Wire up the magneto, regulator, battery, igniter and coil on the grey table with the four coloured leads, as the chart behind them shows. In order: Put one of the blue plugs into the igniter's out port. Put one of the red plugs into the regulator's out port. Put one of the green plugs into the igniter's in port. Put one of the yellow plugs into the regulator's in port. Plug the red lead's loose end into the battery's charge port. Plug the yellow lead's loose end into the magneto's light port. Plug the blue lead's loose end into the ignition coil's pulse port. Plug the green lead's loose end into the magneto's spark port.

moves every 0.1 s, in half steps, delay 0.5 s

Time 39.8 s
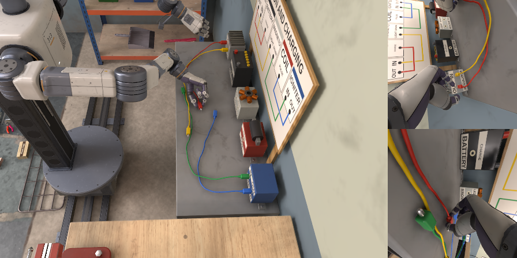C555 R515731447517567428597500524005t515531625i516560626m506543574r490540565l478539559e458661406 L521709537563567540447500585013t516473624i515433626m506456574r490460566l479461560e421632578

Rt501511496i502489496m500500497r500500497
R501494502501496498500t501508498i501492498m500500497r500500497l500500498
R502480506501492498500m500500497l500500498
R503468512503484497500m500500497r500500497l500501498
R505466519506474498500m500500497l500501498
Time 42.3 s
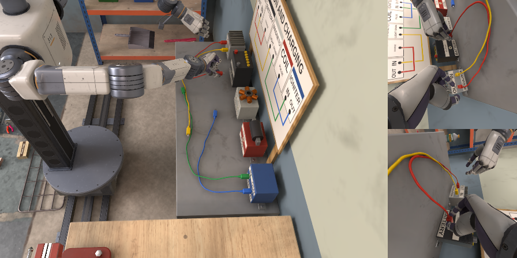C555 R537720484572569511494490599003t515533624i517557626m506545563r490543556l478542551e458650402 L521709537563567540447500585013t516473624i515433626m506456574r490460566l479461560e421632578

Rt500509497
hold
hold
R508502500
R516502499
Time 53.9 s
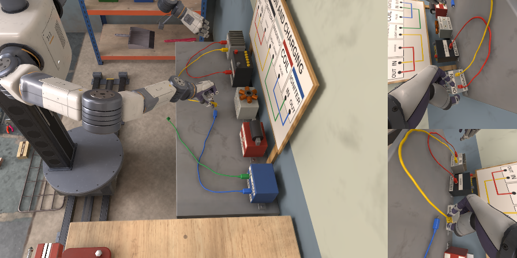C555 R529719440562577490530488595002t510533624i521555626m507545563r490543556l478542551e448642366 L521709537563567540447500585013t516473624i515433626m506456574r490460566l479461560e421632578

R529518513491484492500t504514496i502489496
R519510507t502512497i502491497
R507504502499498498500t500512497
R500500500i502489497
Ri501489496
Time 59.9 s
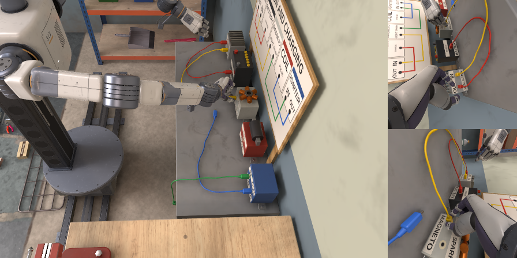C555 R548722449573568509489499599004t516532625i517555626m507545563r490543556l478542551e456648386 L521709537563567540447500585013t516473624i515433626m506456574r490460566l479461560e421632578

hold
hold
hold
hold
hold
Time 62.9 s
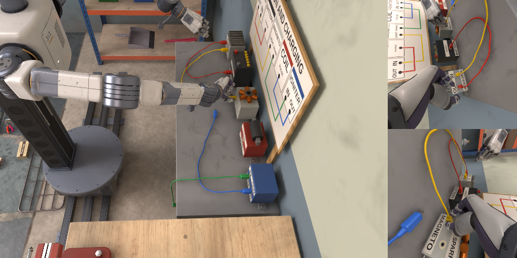C555 R548722449573568509489499599003t516532625i517555626m507545563r490543556l478542551e456648386 L521709537563567540447500585013t516473624i515433626m506456574r490460566l479461560e421632578

hold
hold
hold
hold
hold
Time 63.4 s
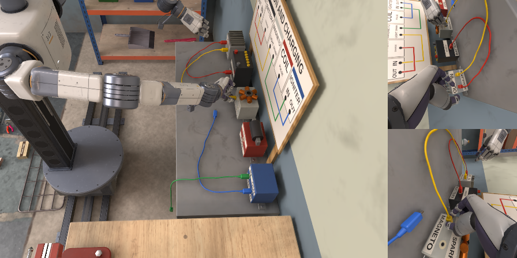C555 R548722449573568509489499599003t516532625i517556626m507545563r490543556l478542551e456648386 L521709537563567540447500585013t516473624i515433626m506456574r490460566l479461560e421632578

hold
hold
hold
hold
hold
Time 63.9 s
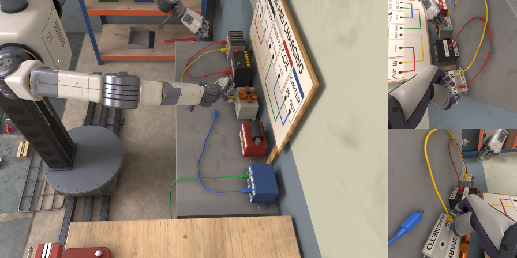C555 R548722449573568509489499599003t516532625i517556626m507545563r490543556l478542551e456648386 L521709537563567540447500585013t516473624i515433626m506456574r490460566l479461560e421632578

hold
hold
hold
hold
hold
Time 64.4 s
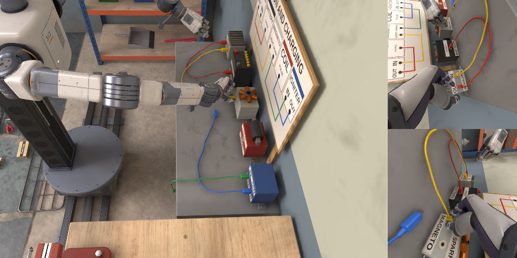C555 R548722449573568509489499599003t516532625i517556626m507545563r490543556l478542551e456648386 L521709537563567540447500585013t516473624i515433626m506456574r490460566l479461560e421632578

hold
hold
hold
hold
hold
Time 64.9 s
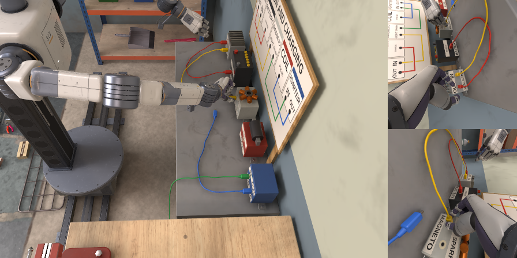C555 R548722449573568509489499599003t516532625i517556626m507545563r490543556l478542551e456648386 L521709537563567540447500585013t516473624i515433626m506456574r490460566l479461560e421632578

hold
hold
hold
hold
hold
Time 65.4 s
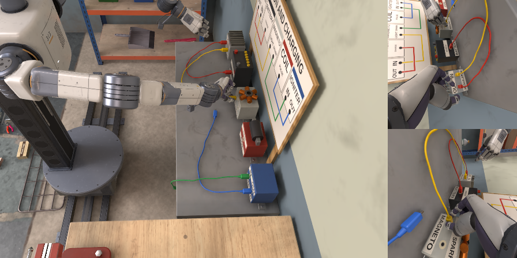C555 R548722449573568509489499599003t516532625i517556626m507545563r490543556l478542551e456648386 L521709537563567540447500585013t516473624i515433626m506456574r490460566l479461560e421632578

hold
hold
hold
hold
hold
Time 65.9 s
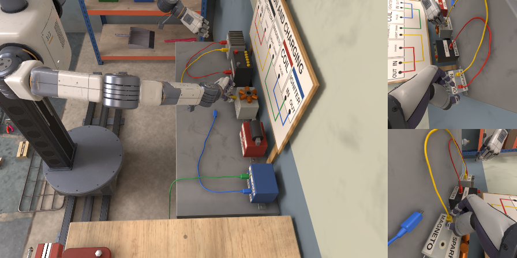C555 R548722449573568509489499599003t516532625i517556626m507545563r490543556l478542551e456648386 L521709537563567540447500585013t516473624i515433626m506456574r490460566l479461560e421632578

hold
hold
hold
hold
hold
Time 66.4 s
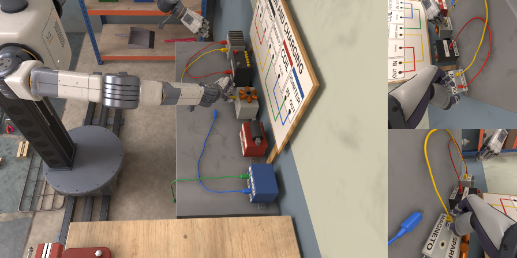C555 R548722449573568509489499599003t516532625i517556626m507545563r490543556l478542551e456648386 L521709537563567540447500585013t516473624i515433626m506456574r490460566l479461560e421632578

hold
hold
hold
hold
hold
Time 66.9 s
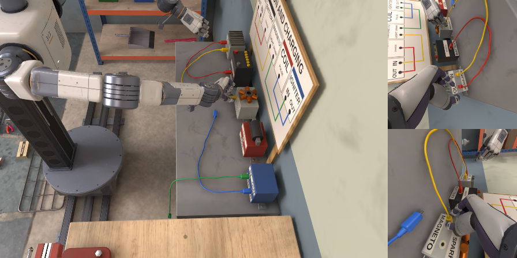C555 R548722449573568509489499599003t516532625i517556626m507545563r490543556l478542551e456648386 L521709537563567540447500585013t516473624i515433626m506456574r490460566l479461560e421632578

Rt499529488i505469484
hold
hold
hold
hold
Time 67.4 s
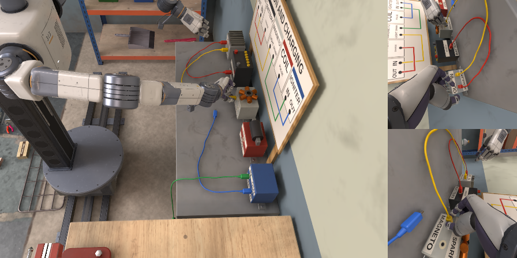C555 R548722449573568509489499599003t516532625i517556626m507545563r490543556l478542551e456648386 L521709537563567540447500585013t516473624i515433626m506456574r490460566l479461560e421632578

hold
hold
hold
hold
hold
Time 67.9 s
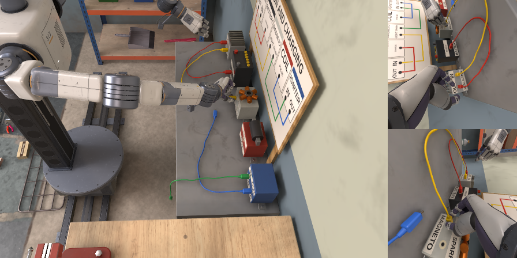C555 R548722449573568509489499599003t515532625i517556626m507545563r490543556l478542551e456648386 L521709537563567540447500585013t516473624i515433626m506456574r490460566l479461560e421632578

hold
hold
hold
hold
hold
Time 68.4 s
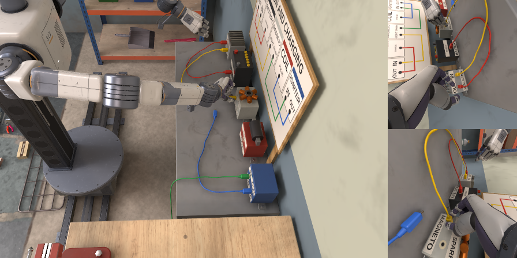C555 R548722449573568509489499599003t515532625i517556626m507545563r490543556l478542551e456648386 L521709537563567540447500585013t516473624i515433626m506456574r490460566l479461560e421632578

hold
hold
hold
R505500496t499526490i504472486
R498500499t500512496i502486495
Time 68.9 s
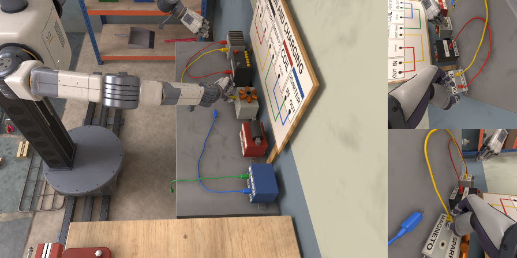C555 R548722449573568509489499599003t515532625i517556626m507545563r490543556l478542551e456648386 L521709537563567540447500585013t516473624i515433626m506456574r490460566l479461560e421632578

R498500499t500499500i500501500
Rt500498500i499502500
Rt500496500i499504500
R498498501t501491500i499511499m500500502r500499502l500499501
R490486501500498500500t501494500i499511498m500498507r500500504l500499503 L504500501500498500500
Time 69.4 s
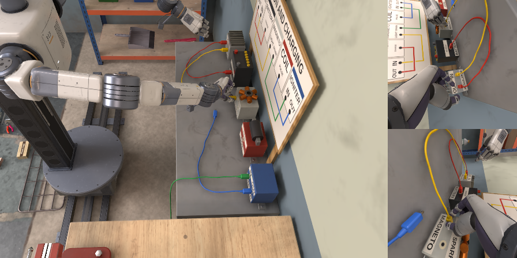C555 R547722449573568508489499599004t515532625i517556626m507545563r490543556l478542551e456648385 L521709537563567540447500585013t516473624i515433626m506456574r490460566l479461560e421632578

R481468499502498501500t500499500i499506499m500499504r500499504l500499503 L507500502500494500500e504508499
R474450495504502501500m499499507r500497504l501498506 L511500503500486500500e508514498
R465438493506506500500t499503500i499498500m499500506r500497504l500499503 L512502505498476501500e513522496
R459430495509512502500m500500502r500498504l500500503 L515502502496466501500e519526493
R459428493509520502500t500501500i500499500m500500502r500500502l500500502 L515506502496458501500e525534487
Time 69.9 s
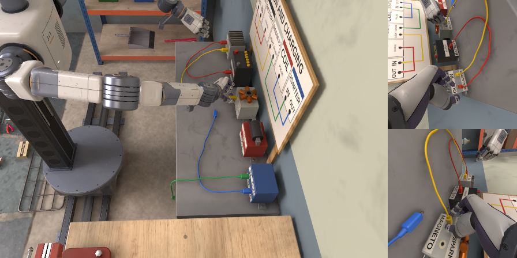C555 R546721449573568508489500599017t516524625i516567626m507545565r490543558l478541552e456646384 L522709538563567540446500584013t516473624i515433626m506456574r490460566l479461560e422632578

R459430495504524501500m500500502r500500502 L515508500498452501500e533540478
R459432495502528499500 L513510501499450502500e539532468
R462440496498528501500r500500502l501500501 L513510501501448502500
R465450495496526501500r500501501 L513512501502448499500
R472462496494524500500 L512514499504452499500
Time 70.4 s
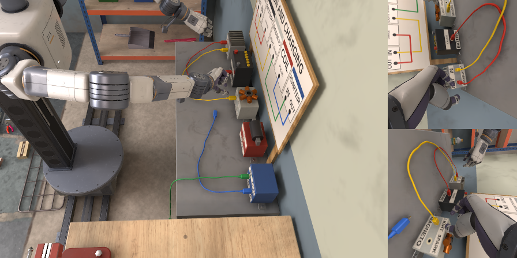C555 R537705448574567506498494600014t515527625i515567625m506543572r490540564l478540558e450633374 L525710539551568552427501569013t515473624i515433626m506456574r490460566l479461560e426638576

R477474498492522500500 L510516499504458499500
R483490499492516500500 L506518498504468501500
R488500501492512502500 L504518501504476501500
R494506500 L504512499502486499500
L502504499
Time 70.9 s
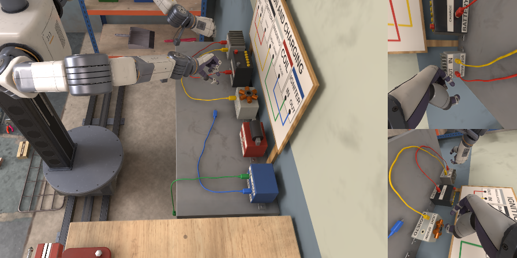C555 R528690446573567487522495597014t515527625i515568625m506543574r490540566l479539559e443617373 L527713540521569569404501529013t515473624i515433626m506456574r490460566l479461560e437644564

hold
hold
hold
B500498500
B500492500
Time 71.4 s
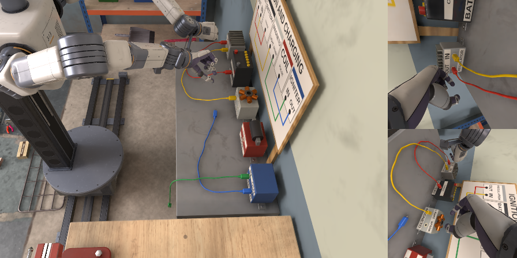C555 R525689445571567477531500595014t515527625i515568625m506543574r490540566l479539559e442611378 L527717540508567574401500510013t516473624i515433626m506456574r490460566l479461560e442648556

B500483500
B499474500
B499465500
B500457500
R501500498 B500449499
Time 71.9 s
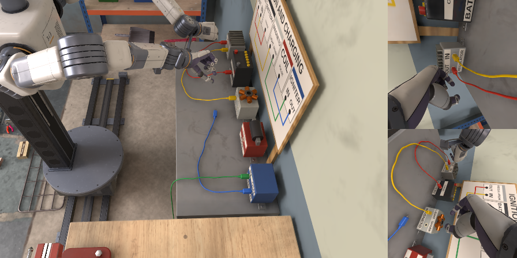C555 R525689445571567477530500595014t515527625i515568625m506543574r490540566l479539559e442611377 L527717539508567573401500510013t516473624i515433626m506456574r490460566l479461560e442648555

B499443499
B499439500
B500435500
B500433500
B499432500
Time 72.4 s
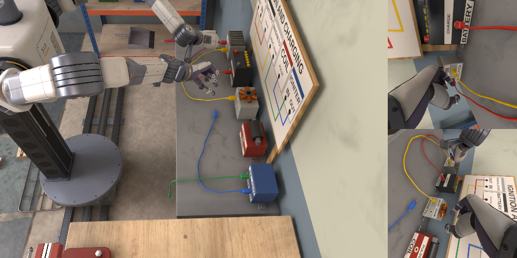C555 R526689424571567477531500595014t515527625i515568625m506543574r490540566l479539559e442611357 L528717518508567573401500510013t516473624i515433626m506456574r490460566l479461560e443648535

B499432499
B499433499
B499435500
B500440500
B500445500
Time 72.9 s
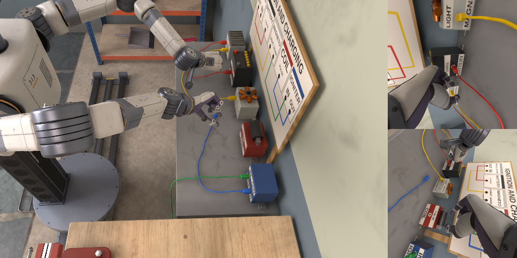C555 R527689388571567477531500595014t515527625i515568625m506543574r490540566l479539559e444611321 L530717482508567574401500510013t516473624i515433626m506456574r490460566l479461560e445648499

B500452500
B500458500
B499466499
B499475499
B500484500
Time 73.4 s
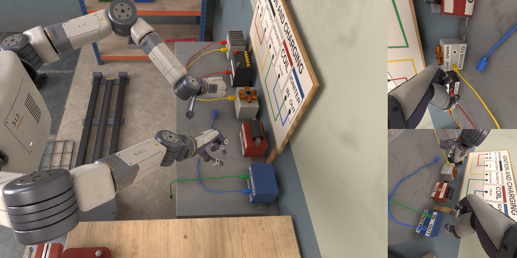C555 R528689353571567477531500595014t515527625i515568625m506543574r490540566l479539559e445611286 L531716447508567574401500511013t516473624i515433626m506456574r490460566l479461560e446648465

hold
hold
hold
hold
hold
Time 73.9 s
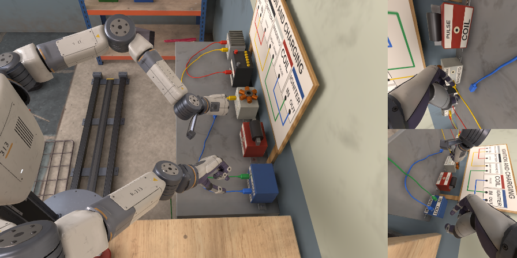C555 R529689335571567477531500595014t515527625i515568625m506543574r490540566l479539559e445611269 L531716430508567574401500511013t516473624i515433626m506456574r490460566l479461560e447648448

hold
hold
hold
hold
hold
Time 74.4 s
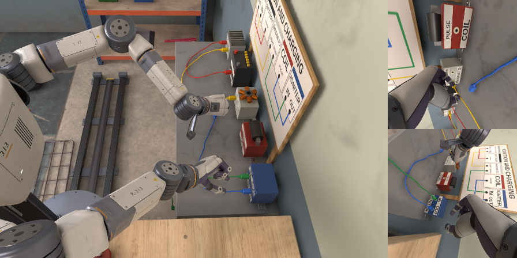C555 R529689336571567477531500595014t515527625i515568625m506543574r490540566l479539559e445611269 L531716431508567574401500511013t516473624i515433626m506456574r490460566l479461560e447648448

hold
hold
hold
hold
hold
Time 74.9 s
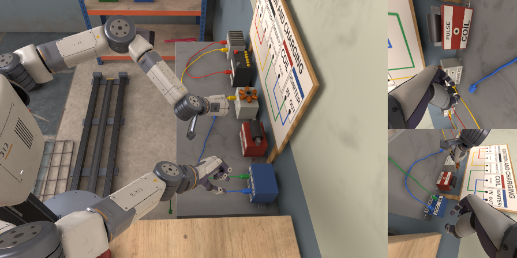C555 R529689336571567477531500595014t515527625i515568625m506543574r490540566l479539559e445611269 L532716431508567574401500511013t516473624i515433626m506456574r490460566l479461560e447648448

hold
hold
hold
hold
L500502500
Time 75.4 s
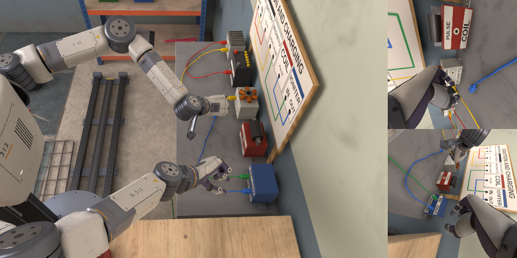C555 R529689336571567477531500595014t515527625i515568625m506543574r490540566l479539559e445611269 L532717431508567574401500511013t516473624i515433626m506456574r490460566l479461560e447648448

L501516504
L500532506
L500544508
L500548506
L499544504
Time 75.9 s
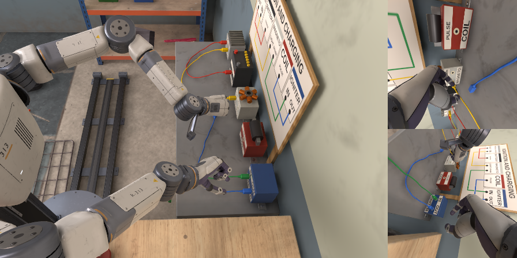C555 R529689336571567477531500595014t515527625i515568625m506543574r490540566l479539559e445611269 L532717431508567574401500511013t516473624i515433626m506456574r490460566l479461560e447648448

L501536502
L501528502
L500522500e504508493
L500510500
hold
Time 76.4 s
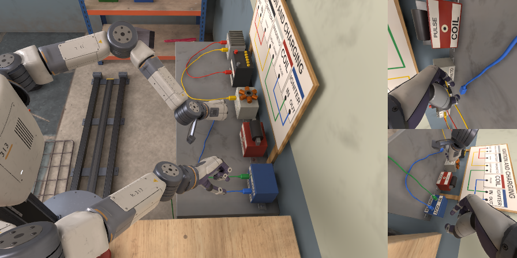C555 R529689336571567477531500595014t515527625i515568625m506543574r490540566l479539559e445611269 L531727432508567574401500511013t516473624i515433626m506456574r490460566l479461560e447654447

hold
hold
hold
hold
Lt501500501
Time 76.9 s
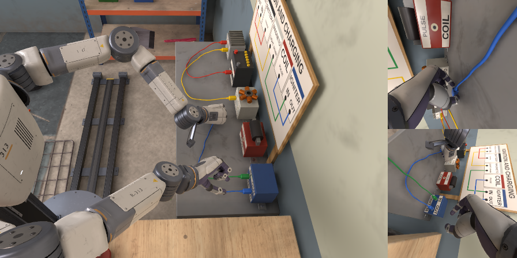C555 R529689336571567477531500595014t515527625i515568625m506543574r490540566l479539559e445611269 L532731432508567574401501511013t515473624i515433626m506456574r490460566l479461560e448656446

hold
Li500500499
hold
hold
hold
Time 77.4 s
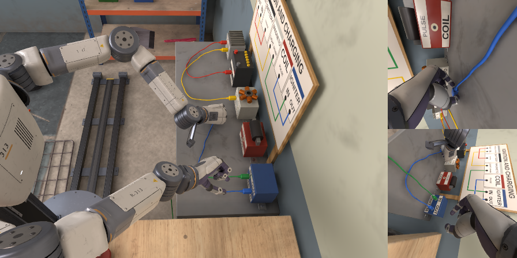C555 R529689336571567477531500595014t515527625i515568625m506543574r490540566l479539559e445611269 L532731432508567574401501511013t515473624i515433626m506456574r490460566l479461560e448656446

Li500500501
hold
Lt502501500
hold
Lt502501499
